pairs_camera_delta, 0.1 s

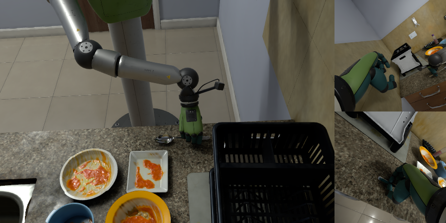R 104 98 1078, 11 63 77, 3 77 -64, 0, tips 18 34 106, 19 55 108, 6 44 69, -10 41 61, -21 40 55. L 241 -361 987, 3 98 19, 0 -19 98, 13, tips 18 -27 107, 17 -67 108, 6 -43 74, -10 -40 66, -21 -39 60. Camera 1753, -6 -64 -76

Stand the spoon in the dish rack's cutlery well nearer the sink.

R: position x=-1 y=-9 z=-12 rotation rx=-0.1 ry=+1.4 rz=-1.2 thumb thumb_x=+0 thumb_y=+2 thumb_z=-1 index index_x=+1 index_y=-3 index_z=-2 middle middle_x=+0 middle_y=+0 middle_z=+0 ring ring_x=+0 ring_y=+0 ring_z=+0 little little_x=+0 little_y=+0 little_z=+0 | L: position x=+0 y=+0 z=+0 grip=-1 thumb thumb_x=+0 thumb_y=+0 thumb_z=+0 index index_x=+0 index_y=+0 index_z=+0 middle middle_x=+0 middle_y=+0 middle_z=+0 ring ring_x=+0 ring_y=+0 ring_z=-1 little little_x=+1 little_y=+0 little_z=+0
